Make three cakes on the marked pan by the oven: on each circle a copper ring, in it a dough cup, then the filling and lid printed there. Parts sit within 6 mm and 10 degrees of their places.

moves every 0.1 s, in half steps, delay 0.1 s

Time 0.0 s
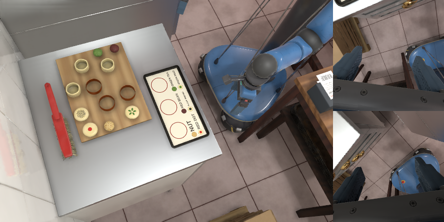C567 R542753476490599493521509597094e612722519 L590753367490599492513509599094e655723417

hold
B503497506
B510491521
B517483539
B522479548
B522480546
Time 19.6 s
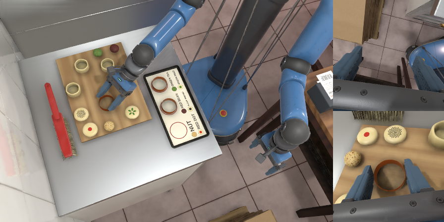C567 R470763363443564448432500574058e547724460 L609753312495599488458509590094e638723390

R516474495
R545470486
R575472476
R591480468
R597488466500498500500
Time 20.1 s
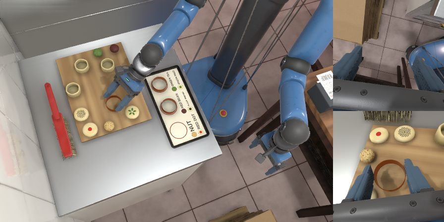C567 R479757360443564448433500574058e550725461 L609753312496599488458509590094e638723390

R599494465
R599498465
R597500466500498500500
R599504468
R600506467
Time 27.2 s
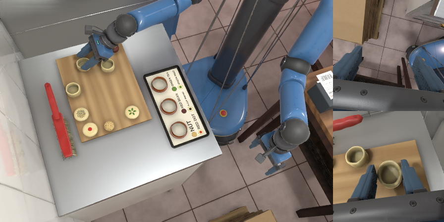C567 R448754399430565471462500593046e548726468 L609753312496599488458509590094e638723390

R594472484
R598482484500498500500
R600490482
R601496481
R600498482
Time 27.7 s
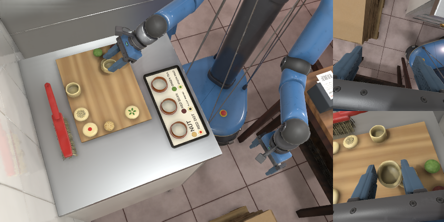C567 R474748395430565471462500592046e558727476 L609753312495599488458509590094e638723390

R600502482
R600506480
R601510481
R598514481500498500500
R594520482
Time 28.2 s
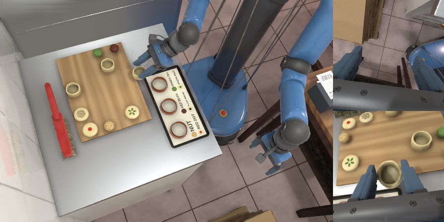C567 R502749390430565471462500592046e560727483 L609753312495599488458509590094e638723390

R586524485
R560526490
R532524493
R513516498
hold
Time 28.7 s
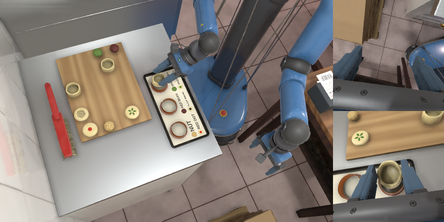C567 R518755387430565471461500592046e559727483 L609753312495599488458509590094e638723390

hold
hold
R506506501
R507514502
R504520502
R501522502
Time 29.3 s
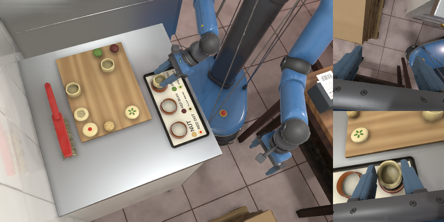C567 R519757387430565471461500592046e559727484 L609753312495599488458509590094e638723390

R500518500
R500514500500500500519
R500508500
hold
hold
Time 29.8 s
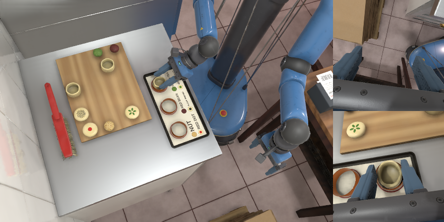C567 R519762387430565471461500592046e559727484 L609753312495599488458509590094e638723390

hold
hold
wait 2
R498488501
R491476502
R466472511499498498500
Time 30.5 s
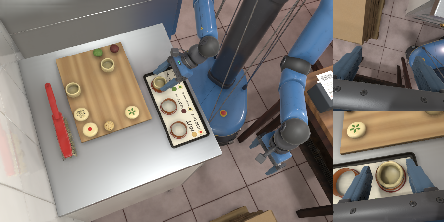C567 R519760387430565471461500592065e559727484 L609753312495599488458509590094e638723390

R438472521499496498500
R420480527502496499500
R412488529502496499500
R409492529500496500500
R410498530500496500500
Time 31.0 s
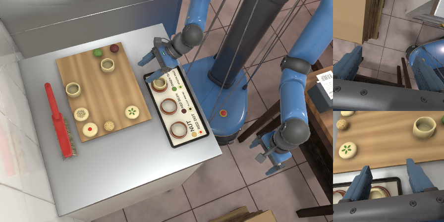C567 R502755393432566469458500591065e562726488 L609753312495599488458509590094e638723390

R412502529502496499500
R412504529502496499500
R413506528
R421506525500498500500
R443506518
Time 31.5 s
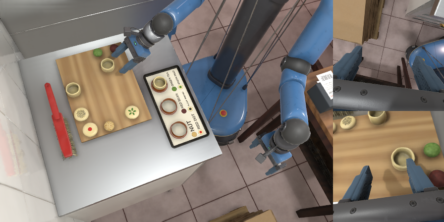C567 R477755400434567467455500589065e563727484 L609753312495599488458509590094e638723390

R466504511500498500500
R485502506
hold
hold
hold
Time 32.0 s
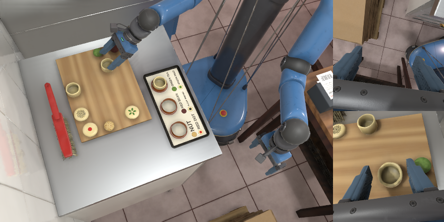C567 R468756403435567466453500589065e562727481 L609753312495599488458509590094e638723390

R495508496
R492518493
R494520495
R496518498
R500512500502500499500
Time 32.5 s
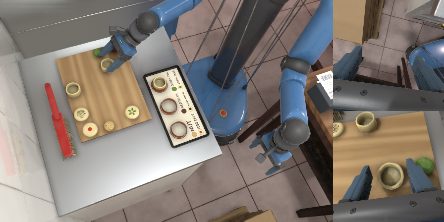C567 R467759402435567466454500589065e561727480 L609753312495599488458509590094e638723390

hold
hold
R500498500500500500481
hold
hold
hold
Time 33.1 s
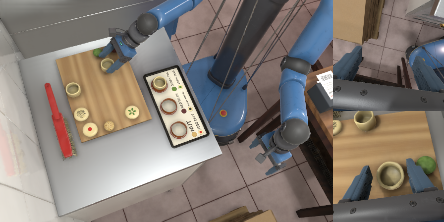C567 R467761402435568466454500589065e561727480 L609753312495599488458509590094e638723390

hold
hold
hold
hold
hold
R508490497
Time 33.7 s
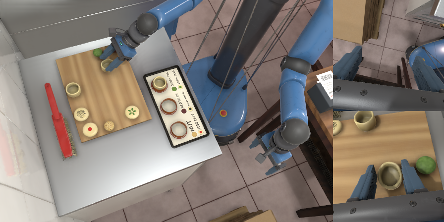C567 R467761402435568466454500589047e561727480 L609753312495599488458509590094e638723390

R519480488
R544476472
R567478457
R581482449
R585484446
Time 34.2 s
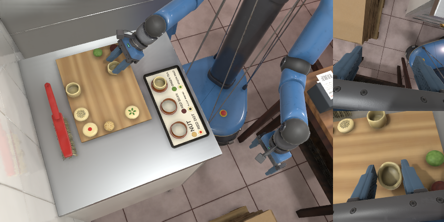C567 R476756396435568466454500589046e561727481 L609753312495599488458509590094e638723390

R585488443
R587492442
R586496445
R588496444
R588496444
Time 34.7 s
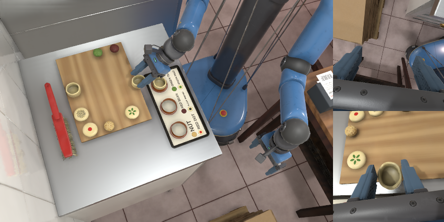C567 R500753381434568466454500589046e559727477 L609753312495599488458509590094e638723390

R585498443
R583504445
R578508451
R556510465
R533510480
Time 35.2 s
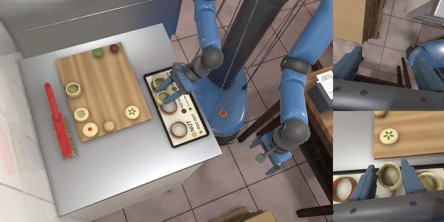C567 R524754366434568466454499589046e560726465 L609753312495599488458509590094e638723390

R514506492
R503502498
hold
R500500500
hold
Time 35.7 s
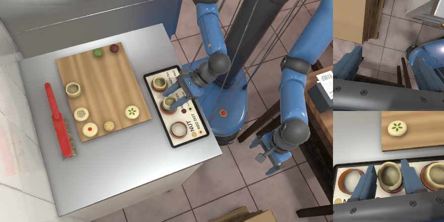C567 R528755363435568466454500589046e560726462 L609753312495599488458509590094e638723390

R500506500
R500514500498500501500
R500518503
R500522503
R500520500
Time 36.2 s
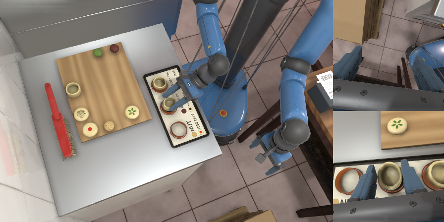C567 R528759364434567466454500589046e560726463 L609753312495599488458509590094e638723390

R500516500499500498518
R500510500
hold
hold
hold
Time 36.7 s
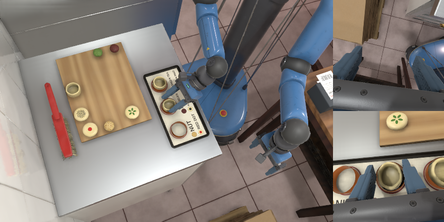C567 R528762363435568466454501589057e560726463 L609753312495599488458509590094e638723390

hold
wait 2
R491486502
R478472504
R448468507501498502500
R416470511500498503500
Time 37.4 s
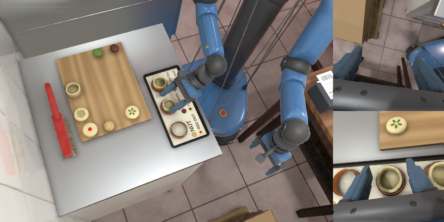C567 R526759364435568465454501589064e560726464 L609753312495599488458509590094e638723390

R400476513
R394484515500498503500
R392490514498498504500
R394492515498498504500
R394496515
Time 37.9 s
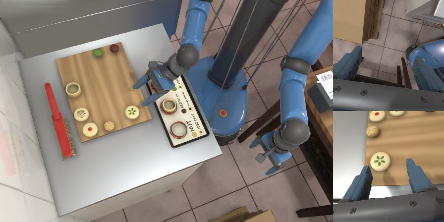C567 R499753367434566464452500588064e556726465 L609753312495599488458509590094e638723390

R392498514500498503500
R391500515498498504500
R391504515
R392506514500498503500
R394506512
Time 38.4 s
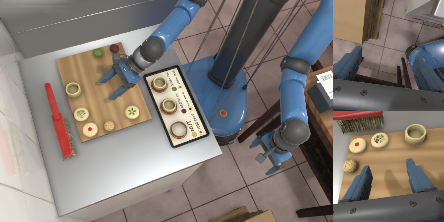C567 R469753371433564462451500587064e549725461 L609753312495599488458509590094e638723390

R397508513498498501500
R402510514497498502500
R427508510
R455506507
R480502503
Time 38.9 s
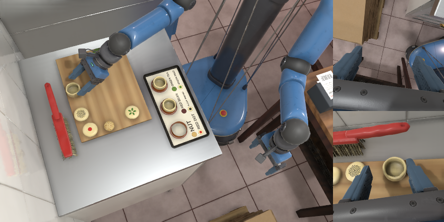C567 R442755375433562460449501586064e537721455 L609753312495599488458509590094e638723390

hold
hold
hold
R495508496
R490518493
